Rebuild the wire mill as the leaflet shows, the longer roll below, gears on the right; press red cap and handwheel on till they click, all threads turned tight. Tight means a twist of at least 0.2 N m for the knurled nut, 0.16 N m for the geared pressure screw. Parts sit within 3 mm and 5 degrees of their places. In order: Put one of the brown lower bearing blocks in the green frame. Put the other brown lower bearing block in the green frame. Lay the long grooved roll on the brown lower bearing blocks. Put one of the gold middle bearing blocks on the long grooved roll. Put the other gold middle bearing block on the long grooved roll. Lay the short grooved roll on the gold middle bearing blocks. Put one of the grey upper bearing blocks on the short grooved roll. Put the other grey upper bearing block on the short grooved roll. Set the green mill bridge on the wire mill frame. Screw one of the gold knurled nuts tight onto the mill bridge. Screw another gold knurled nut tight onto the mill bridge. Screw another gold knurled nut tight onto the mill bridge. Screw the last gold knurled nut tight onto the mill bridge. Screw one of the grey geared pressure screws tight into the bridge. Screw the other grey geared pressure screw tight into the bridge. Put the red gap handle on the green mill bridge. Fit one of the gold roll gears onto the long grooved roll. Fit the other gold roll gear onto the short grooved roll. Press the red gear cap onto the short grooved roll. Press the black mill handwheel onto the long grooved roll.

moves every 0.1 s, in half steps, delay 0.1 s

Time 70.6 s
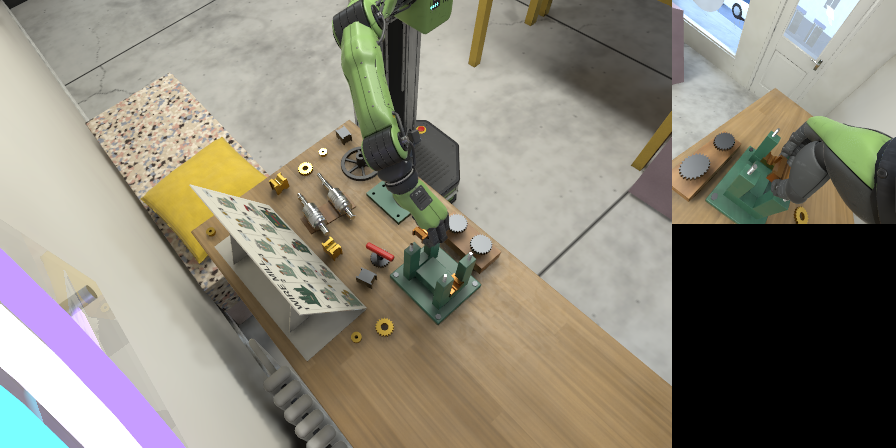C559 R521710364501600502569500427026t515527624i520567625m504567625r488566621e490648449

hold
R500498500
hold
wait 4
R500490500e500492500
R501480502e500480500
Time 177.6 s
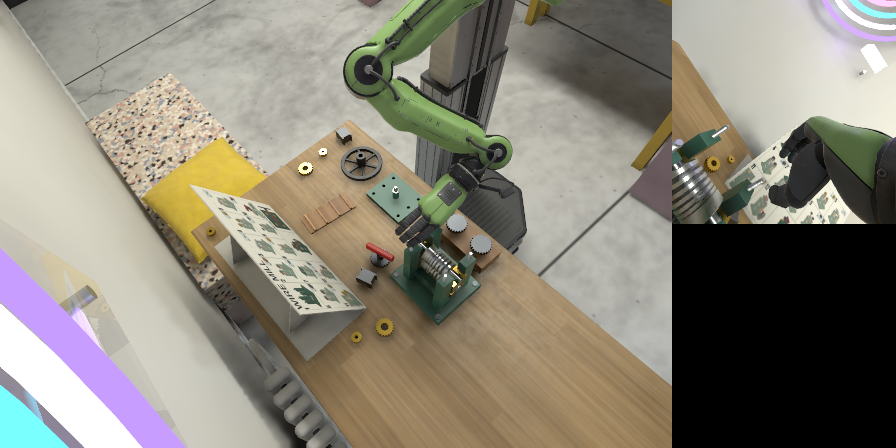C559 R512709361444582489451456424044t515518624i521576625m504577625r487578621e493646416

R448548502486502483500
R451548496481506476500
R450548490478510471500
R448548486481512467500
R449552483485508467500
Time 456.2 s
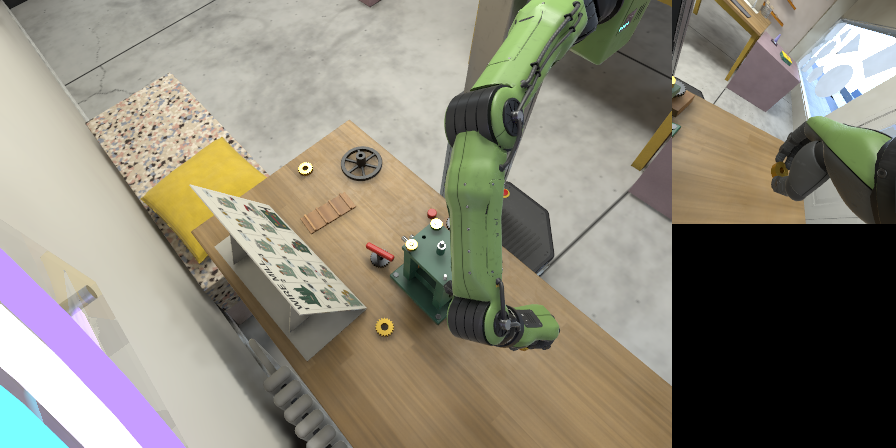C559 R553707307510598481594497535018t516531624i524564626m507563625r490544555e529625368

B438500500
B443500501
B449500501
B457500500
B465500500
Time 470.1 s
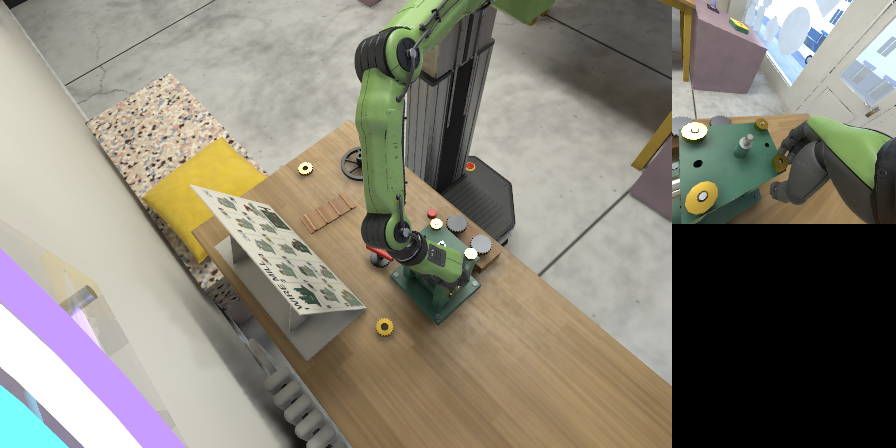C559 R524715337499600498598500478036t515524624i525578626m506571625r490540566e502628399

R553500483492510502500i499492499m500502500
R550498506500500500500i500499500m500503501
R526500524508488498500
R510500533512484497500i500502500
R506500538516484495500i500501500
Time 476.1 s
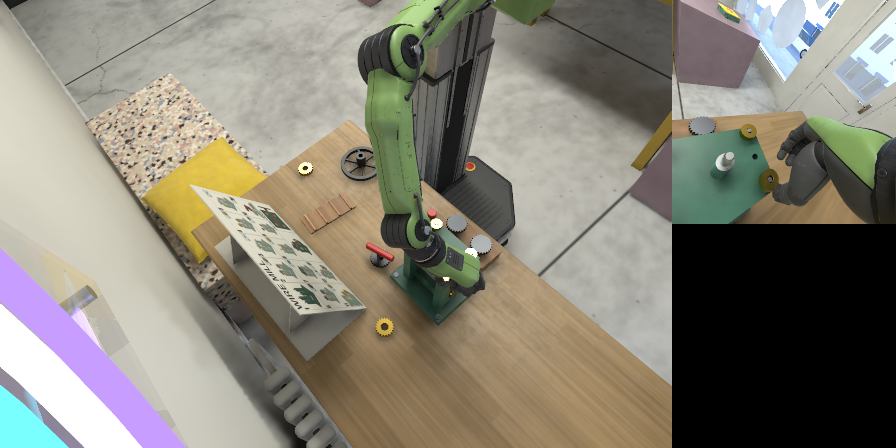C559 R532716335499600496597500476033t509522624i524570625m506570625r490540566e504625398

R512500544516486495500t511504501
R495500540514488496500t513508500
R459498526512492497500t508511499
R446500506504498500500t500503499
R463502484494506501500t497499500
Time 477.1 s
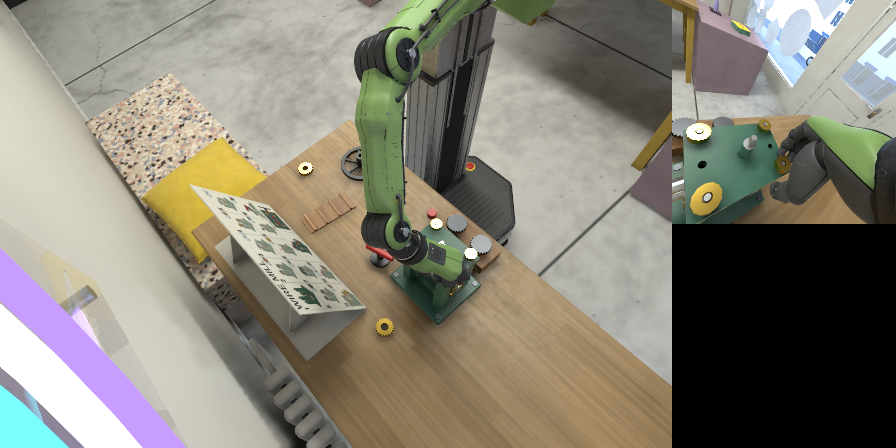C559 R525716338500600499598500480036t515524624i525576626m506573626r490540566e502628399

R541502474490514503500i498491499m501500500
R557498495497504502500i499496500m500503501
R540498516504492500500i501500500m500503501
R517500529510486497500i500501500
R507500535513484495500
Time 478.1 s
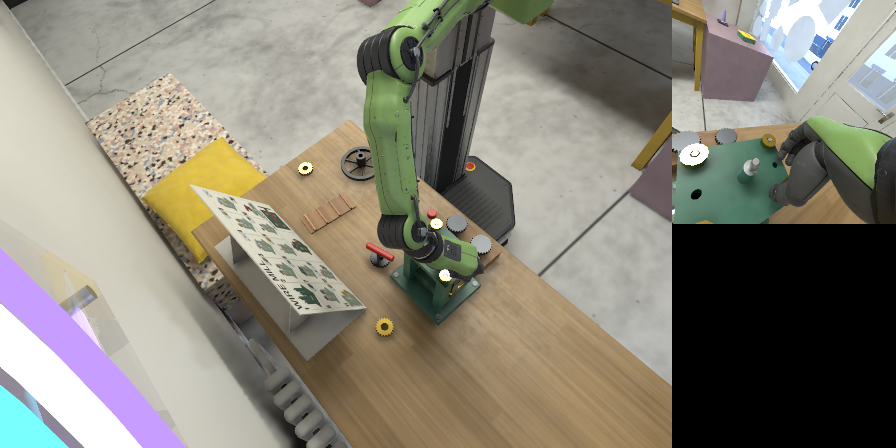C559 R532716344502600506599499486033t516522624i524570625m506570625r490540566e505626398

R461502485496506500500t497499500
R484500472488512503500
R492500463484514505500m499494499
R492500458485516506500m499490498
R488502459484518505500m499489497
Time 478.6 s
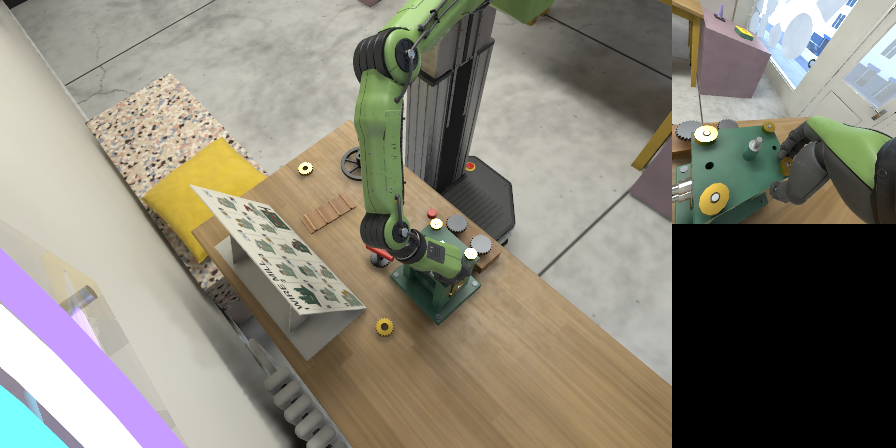C559 R525716341501600501598499482037t515524624i524572626m507578627r490540566e502628399

R504504463486516504500i498493499m499492498
R539502475490514503500i498491499m500499500
R557498495497506502500i499497500m500503501
R541498515504492500500
R517498529510484497500i500502500
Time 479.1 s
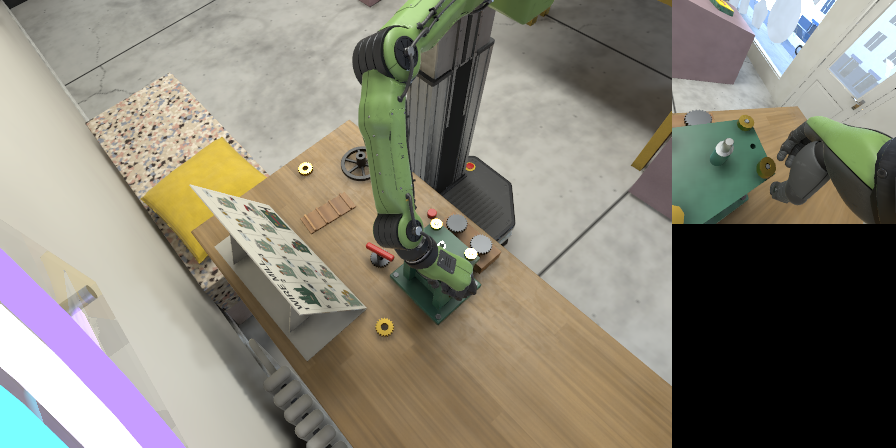C559 R530717333497600493596500471030t515524624i523569625m506568625r490540566e503626398

R505500536513484495500
R505500541516486495500t507503500
R512498544516486495500t510505500
R497498539514488496500t511508500
R461498525511492498500t507510499
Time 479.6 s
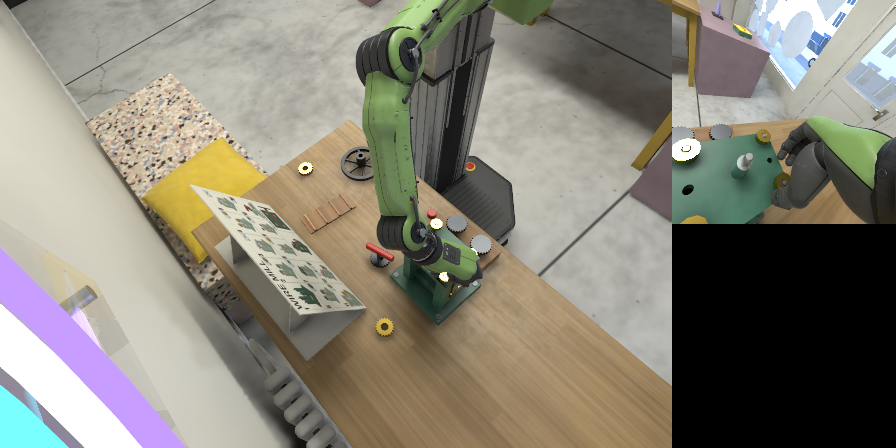C559 R532717342501600504599499484038t513517625i523571625m506570625r490540566e505626398

R445502504504498500500t500502500
R461502485494506501500t497499500
R484500472488510503500
R492498463484514505500
R492500458484516505500m499490498
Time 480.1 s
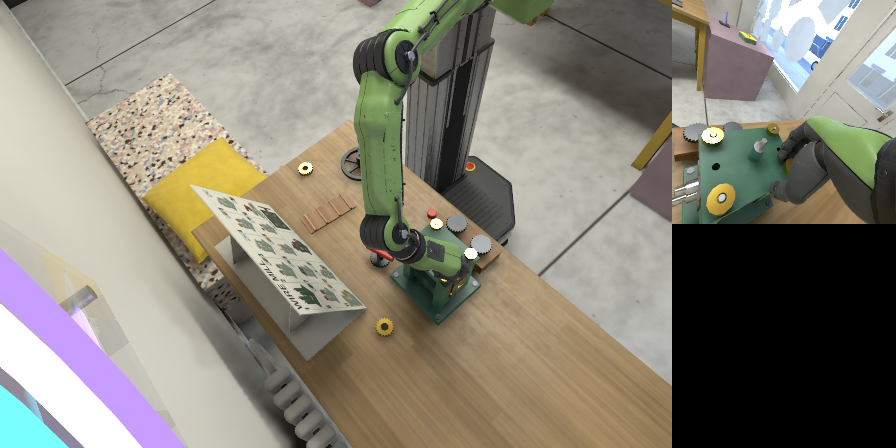C559 R525716341501600503599499483036t516524624i523571625m507579627r490540566e502628399

R488504459484518505500m499489497
R502504464486518504500i499493499
R539502475490514503500i499491499m500501500
R557498495497504502500i500497500
R541496515504492500500
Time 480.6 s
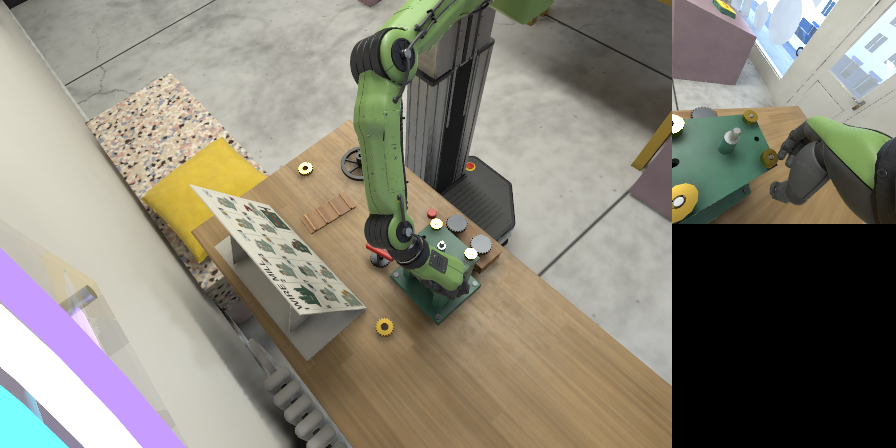C559 R527717333498600493596500471030t515524624i523570625m506567624r490540566e502627399

R517498529511486496500i500502500
R507500535513484495500
R507500540516484495500t507503500
R512500544516486495500t510505500
R497500539514488496500t511509500
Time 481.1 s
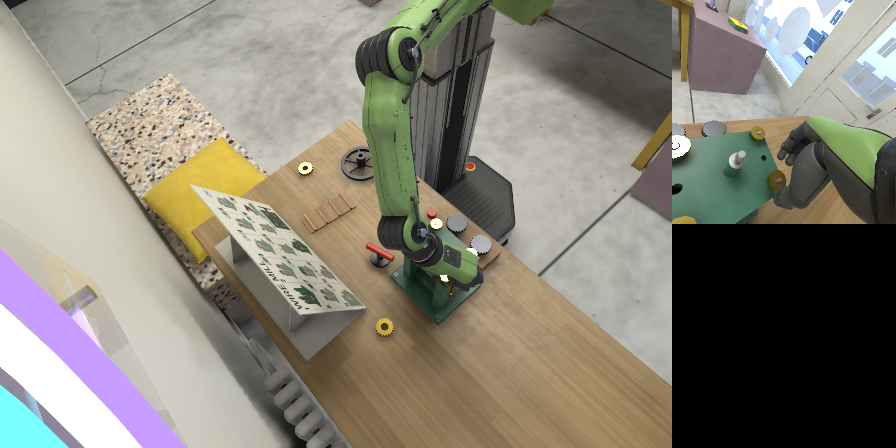C559 R532717339500600501598500481039t508517624i523570625m506570625r490540566e505625398

R461498525511492498500t507510499
R445500504504498500500t500502500
R461502485496506500500t497499500
R485500479492508502500
hold
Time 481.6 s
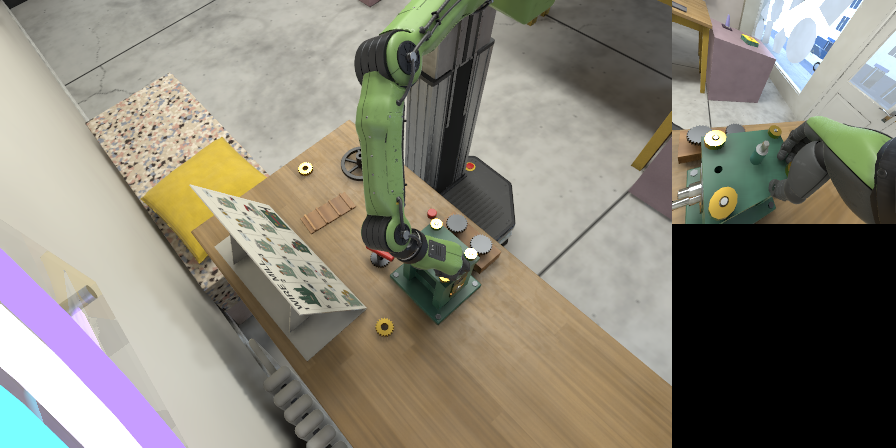C559 R525717344502600507599499486033t517525624i523571625m507575626r490540566e503628399

R497500490497502502500t499499500m499491498
Rm499490498
R494502494m499489498
Rm498487497
Rm498486497
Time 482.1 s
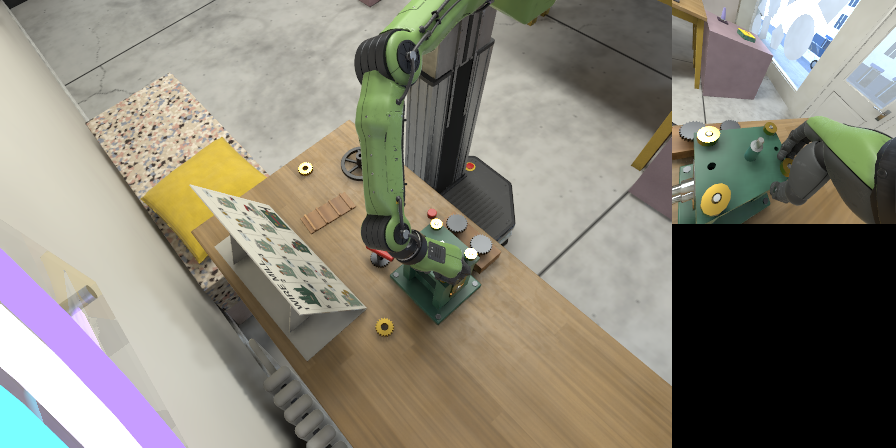C559 R525717342501600504599500485036t515524624i523571625m507577627r490540566e503628399

R494502490497506502500m498485496
R490502476490510503500m499484496
R487502466486514504500m499483495
R485502462484518505500i500497500
R504502467486518504500i499493499
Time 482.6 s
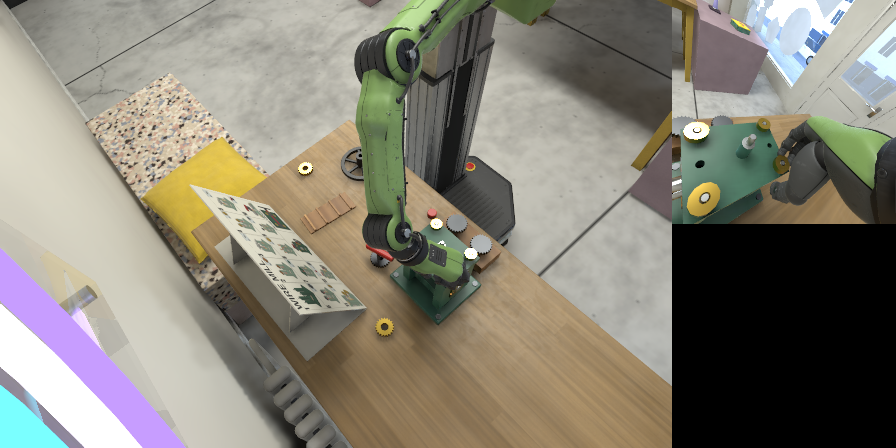C559 R525717338500600499598500479033t515523624i525576626m505566624r490540566e502628399

R542502476489514502500i499491499m501506502
R556500493497504502500m501510503
R539498515504492500500i500500501m501509503
R515498530511486496500
R507500535513484495500
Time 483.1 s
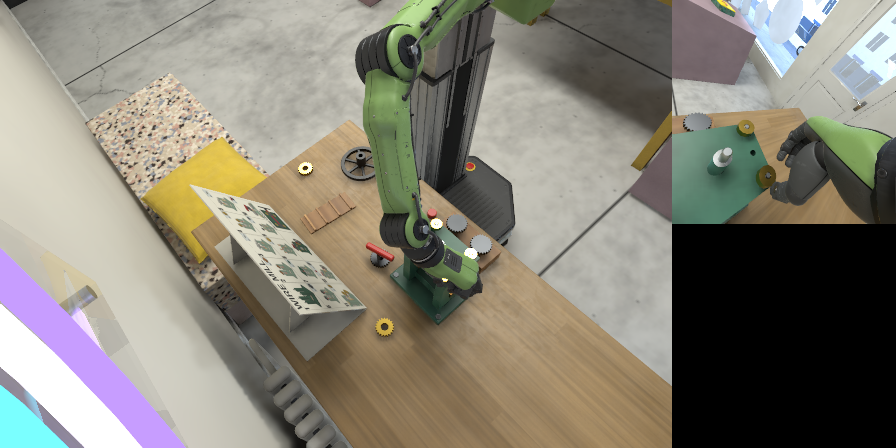C559 R532717334497600493596501473031t513523624i524569625m506569625r490540566e504625398

R505500541516484495500t507502500m500501500
R509500543516486495500t510505500
R496498537514488496500t512509500
R461498525511492498500t507510499
R446500506504498500500t500502500
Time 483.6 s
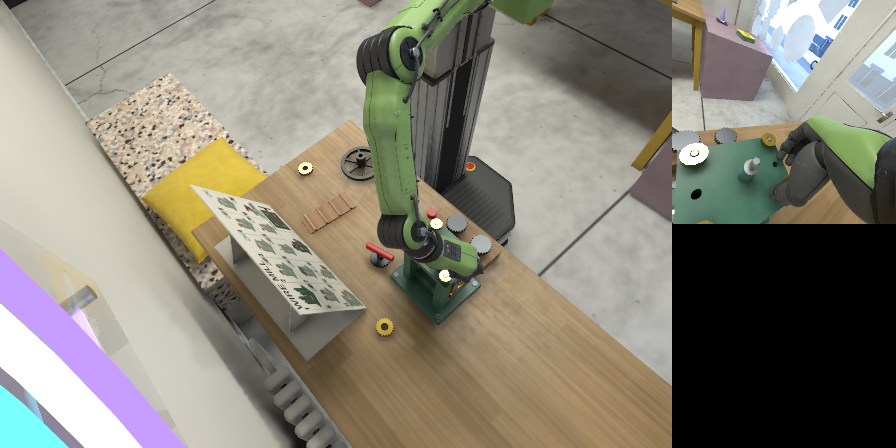C559 R532717344502600506599499486033t516522624i524570626m506570625r490540566e504626398

R461502485496506500500t497499500
R484500472488510503500
R492500463484514505500m499495499
R493502456485518506500m498490498
R487504454484518505500m498488497
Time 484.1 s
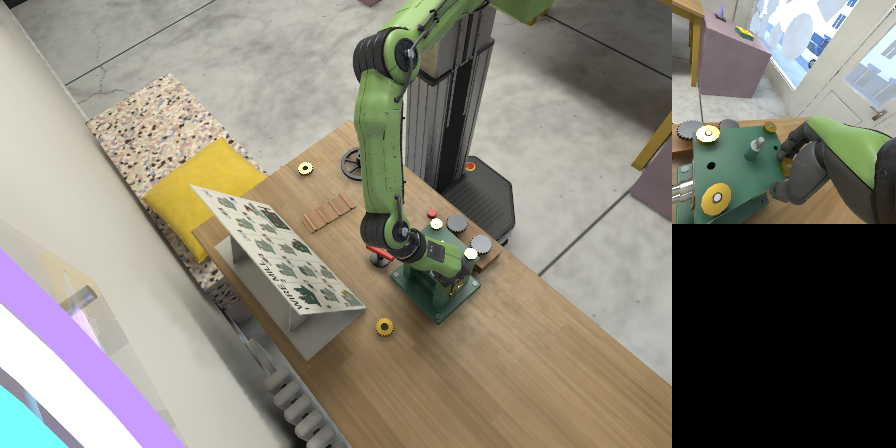C559 R525716341501600501598499482036t516524624i524570626m508579627r490540566e502628399

R502502455484518505500i497497499m499491498
R539504471490514503500i497491498m500499500
R556500493497506502500i499497499m500502501
R541496518503494498500i500499500m500503501
R507498528510486497500i501501500
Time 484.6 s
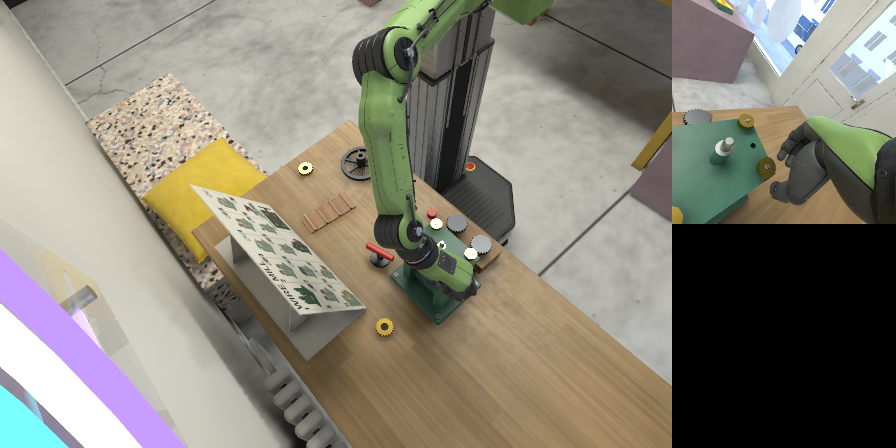C559 R530717333497600492595501470030t515524624i523569625m506568625r490540566e503626399

R480500530511484496500
R473500525508482498500i500501500
R483498519500478500500t505502500
R496496509491474501500t501500500
R500500504487472501500
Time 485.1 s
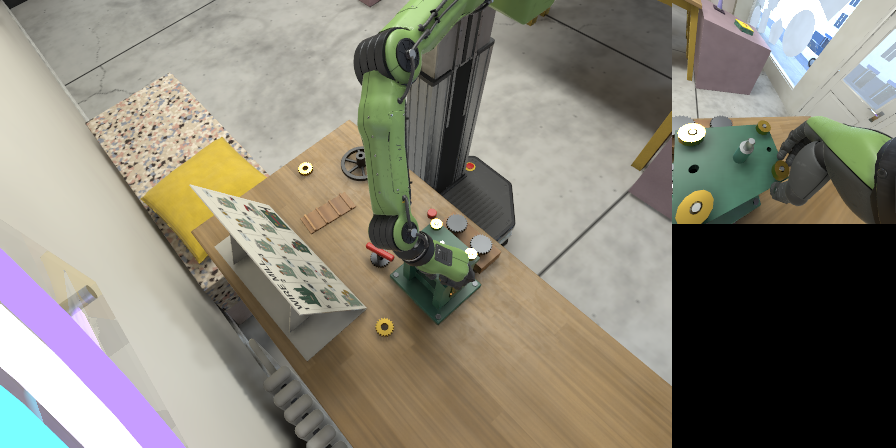C559 R528717339500600497599500486032t515523624i524570625m506570625r490540566e503627398

R499502503489478502500
R498500501496488500500
hold
R501500502500500500500
hold
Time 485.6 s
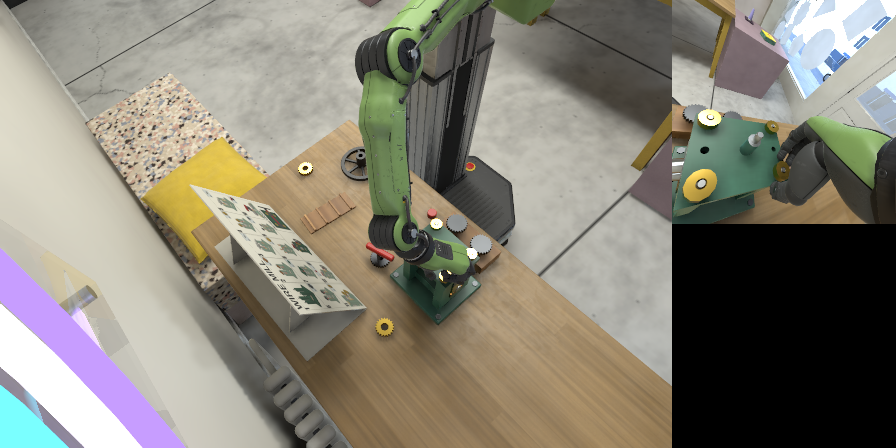C559 R528717340500600490600500502032t516523624i524570625m506570625r490540566e504627398

R500500500
hold
hold
hold
R502500499504512500500
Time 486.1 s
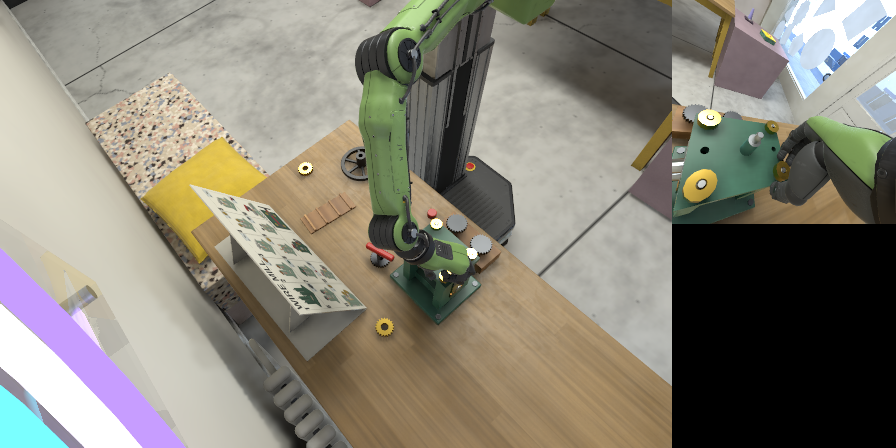C559 R528717340500600490600500501032t516523624i524570625m506570625r490540566e503627398

R502498496512524500500
R502498496513528499500
R501500497513526499500
R500500500508516498500
hold
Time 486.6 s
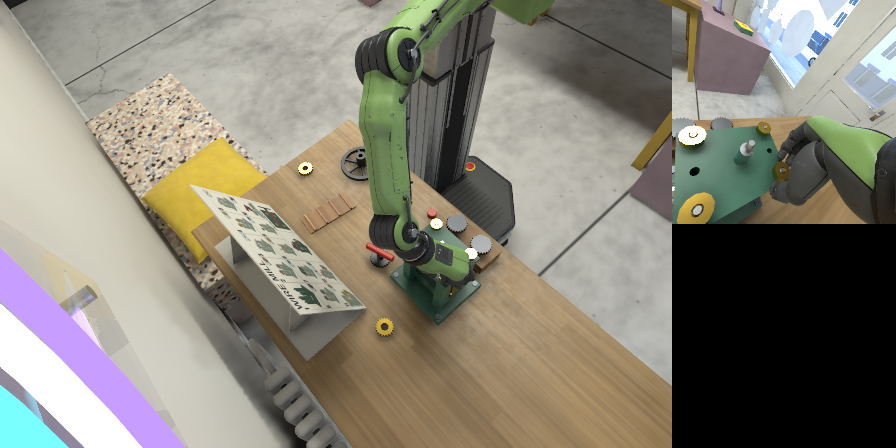C559 R528717339500600500598500481032t515523624i524570625m506570625r490540566e503627398

R500500500500502500500
hold
hold
R506500503500498500500
R512500509502496499500
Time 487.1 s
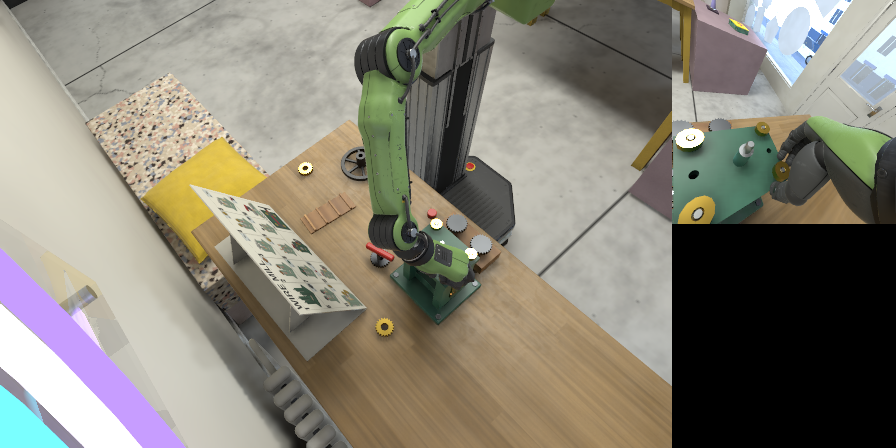C559 R528717339500600501598500480032t515523624i524570625m506570625r490540566e503627399

R514500513504494500500
R508498518508492498500
R485500525510490497500
R463500524511492498500
R466500506503500501500
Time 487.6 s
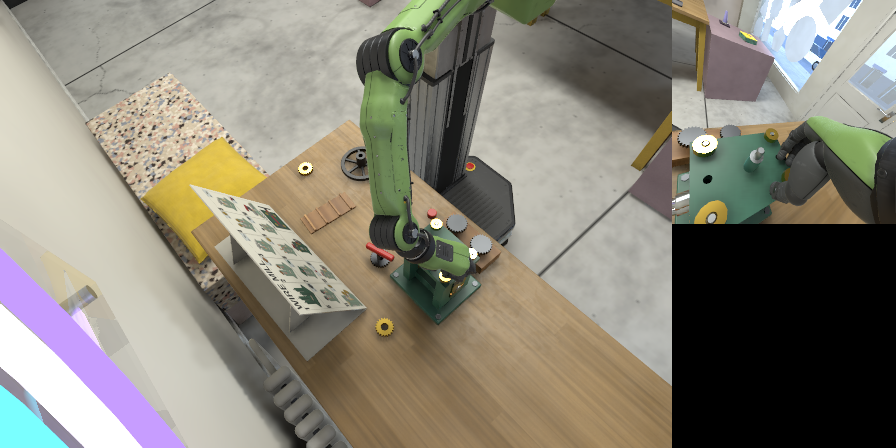C559 R528717344502600507599499487032t515523624i524570625m506570625r490540566e504627398

R482498481492508502500
R490500467486512504500m500497499
R490500455482516506500m498494498
R488502447482518506500m497490497
R491504452484520505500m498487497
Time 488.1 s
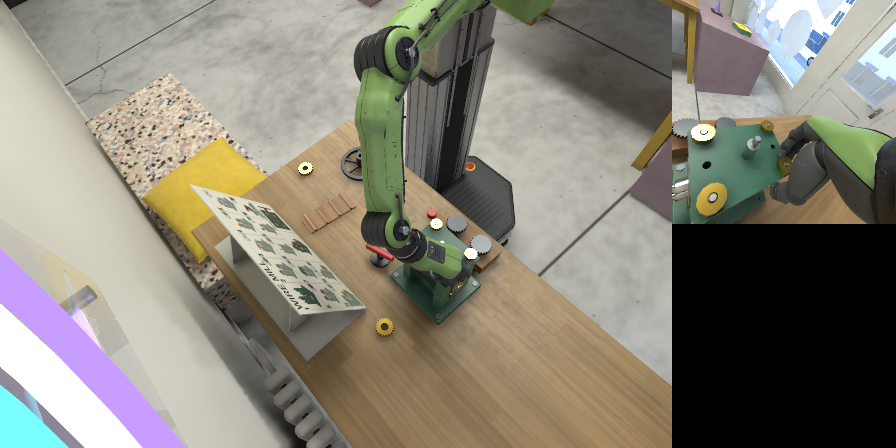C559 R524717338499600498598500479037t515523624i526578626m506573625r490540566e502628399

R519502466488516503500i497492499
R551500484492510502500i498492499m500500501
R551498508500500500500i500498500m500503501
R526498524508490498500i501500500
R491500528511486496500i501502500
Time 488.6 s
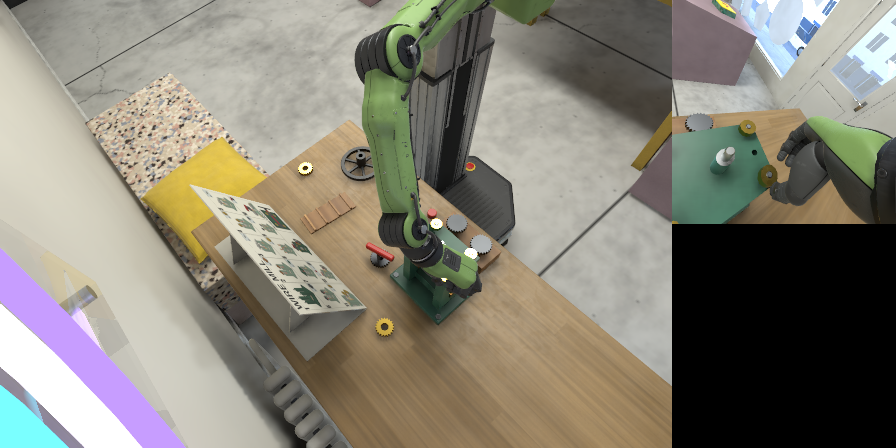C559 R531717335498600494596500473033t513522624i523569625m506569625r490540566e503626399

R472500528511484496500t504502500
R476500523503480498500t506502500
R492496514494476501500t502501500
R501498506489474502500t500501500
R501500502488474503500
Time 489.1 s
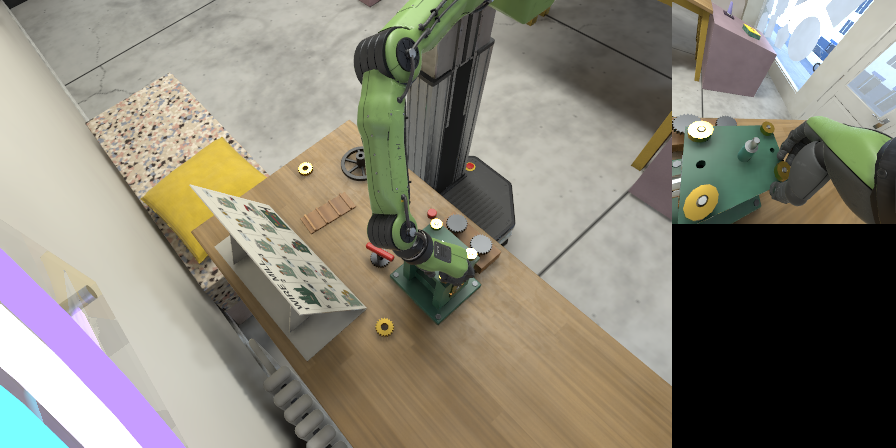C559 R528717340500600496600499491032t516523624i524571625m506570625r490540566e503627399

R498500501491484501500
R498500501497494499500
hold
hold
hold
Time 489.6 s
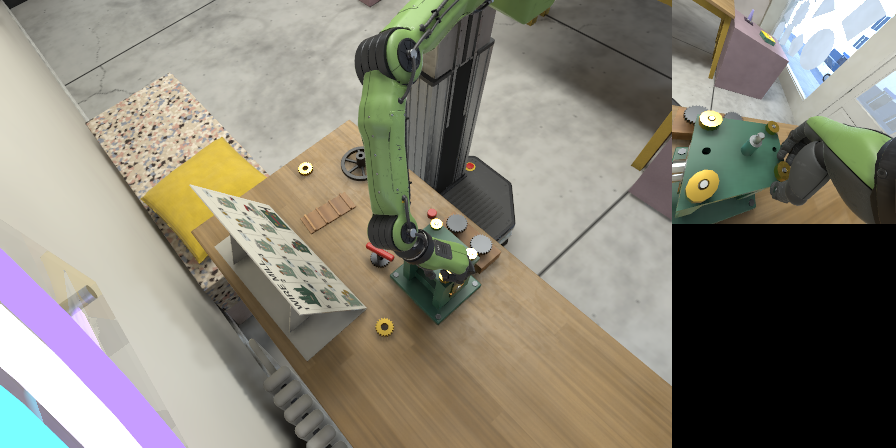C559 R528717340501600491600500501032t515524624i524571625m506570625r490540566e503627398

hold
hold
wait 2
Rt500504500i500496500m500495500
hold
Ri500496500m500495500
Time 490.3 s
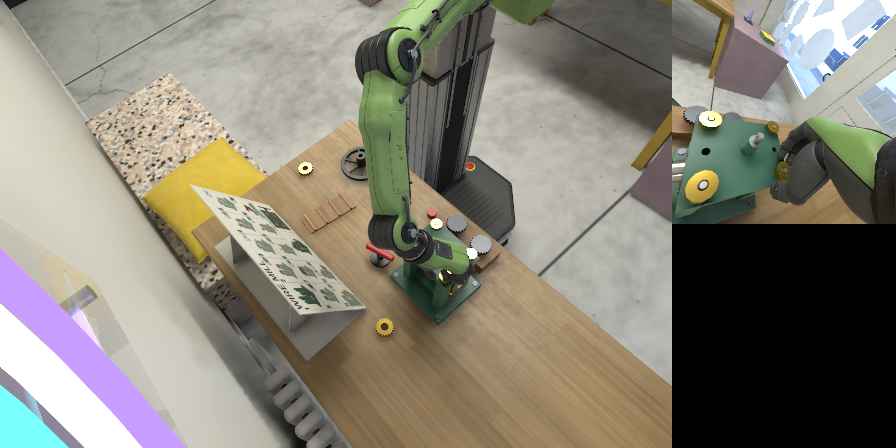C559 R528717340500600491600500501030t515524624i524570625m506569625r490540566e503627398

Rt500503500i500496500m500501500
Rt500503500i500496500
Rt500503500i500496500
Rt500503500i500496500
Rt500503500i499500500
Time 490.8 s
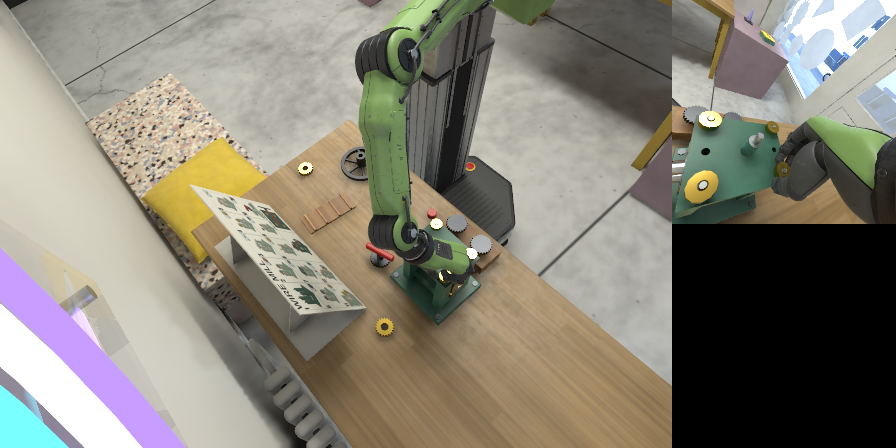C559 R528717340500600491600500501021t515530624i524563625m506568625r490540566e503627398

Rt500499500i499499500m500499500
Rt500507498i499495499m500495499r500500499
Rt501514495i499491497m500492497r500500497
Rt501517495i499490497m500491497
R499500498503504501500t502519493i498490496m500490496r500500497
R499500498507514500500r500500497
R501500497509520499500t502519493i498489496
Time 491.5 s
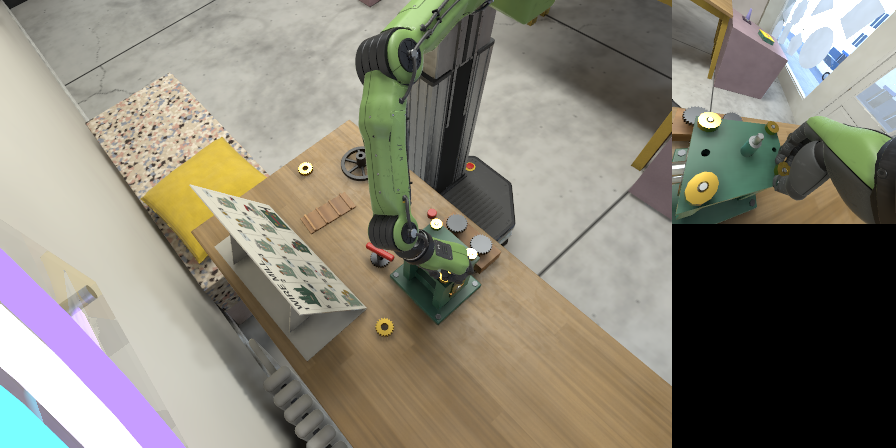C559 R528717340500600493600500499017t515533623i524562625m507567625r490540562e503627398

R501500497509520499500t503522492i498488496m499488495r500500497
R501500497511520498500t504525490i498487496m499487495
R501500497511522498500t506528488i497486495m499485494r500501497
R501500497511522498500
R501500497511522498500r500501498
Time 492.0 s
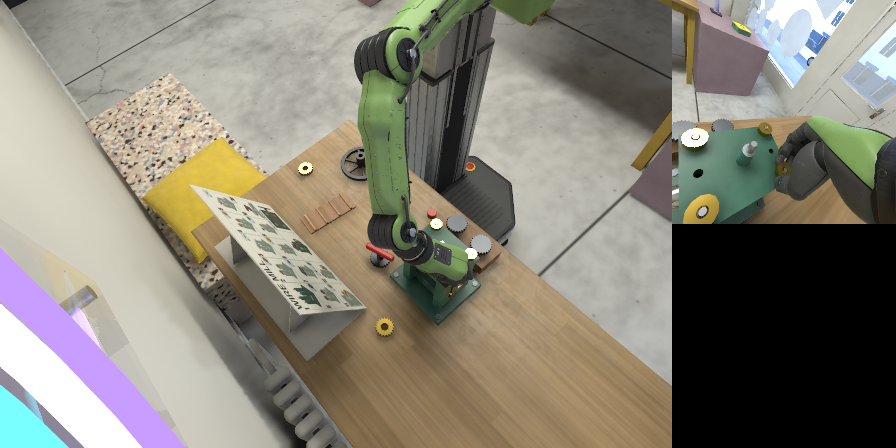C559 R528717340501600502598500480016t512533623i524560625m506567625r490541558e503627399

R500500496510522497500r500501498
R500500496510522497500
R500500496510522497500t510528488r500501499
R499500494510522497500
R499500494510522497500
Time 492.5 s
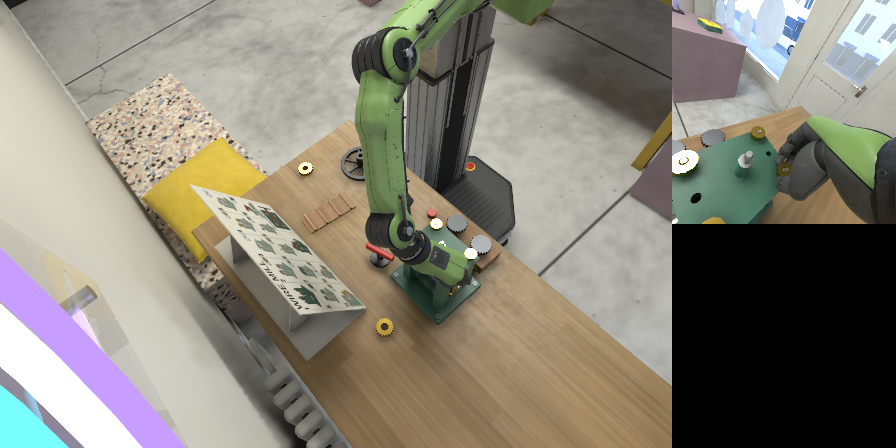C559 R528717341505599511592500461014t514534623i523559625m506567625r490542556e502628399

R498500492509522495500t504526489i498487495m499483493
R495500491509522495500
R495500491509524495500
R495502491507518496500t503526489i498490496
R495502491503510498500
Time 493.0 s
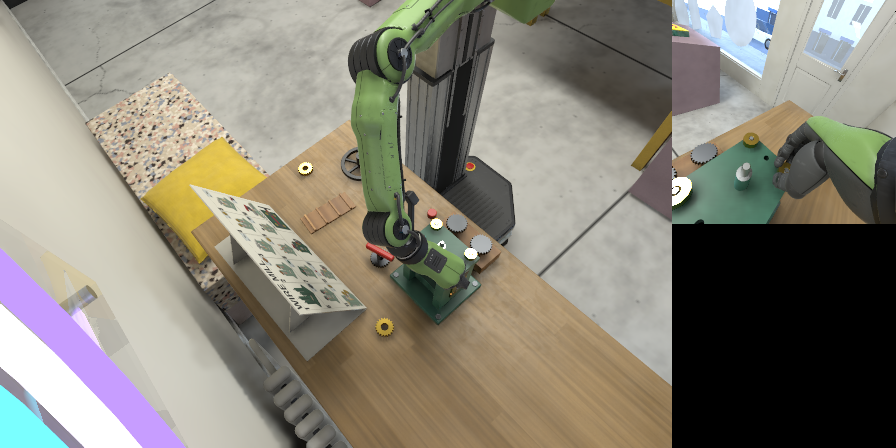C559 R528717341512598518583500444011t516535623i524556624m505567624r490543556e500629401

hold
hold
R498502497500500500500
hold
hold
hold
